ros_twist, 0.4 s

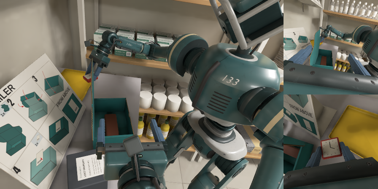R 417 -444 124, 52 21 -83, 23 -97 -10, 55. L 450 73 291, -29 -95 -7, -96 29 -4, 110. Base. Camera 589 329 590, -43 -69 -58, -89 44 13

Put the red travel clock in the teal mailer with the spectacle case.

right_twist: {linear: {x: -0.109, y: 0.125, z: 0.023}, angular: {x: 0.01, y: -0.04, z: 0.66}}
right_gripper: {position: 0.045}
left_twist: {linear: {x: 0.000, y: 0.000, z: 0.000}, angular: {x: 0.00, y: 0.00, z: 0.00}}
left_gripper: {position: 0.110}
cmd_vel: {linear: {x: 0.000, y: 0.000}, angular: {z: 0.000}}
